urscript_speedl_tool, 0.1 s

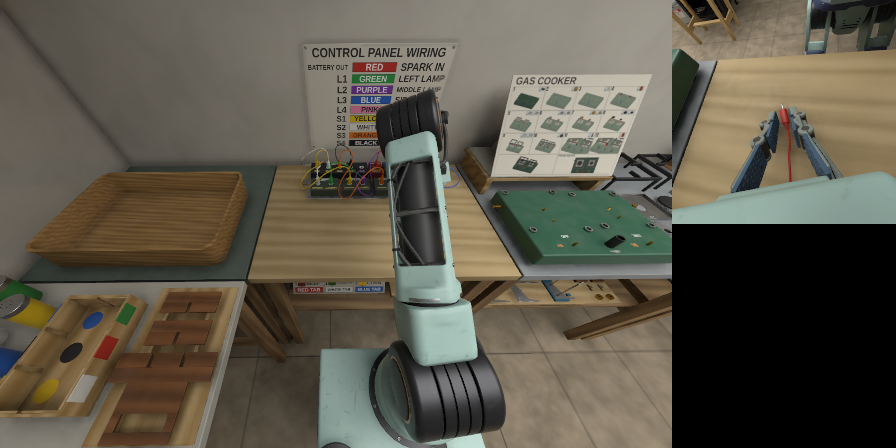R 315 532 453, 21 75 -63, -95 1 -32, 21. Base. Camera 565, 0 76 65, 100 0 0

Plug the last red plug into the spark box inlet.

speedl(in_tool([-0.020, 0.000, 0.026, 0.00, 0.00, 0.00]), a=5)
rq_move(217)
set_base([0.000, 0.000, 0.00])
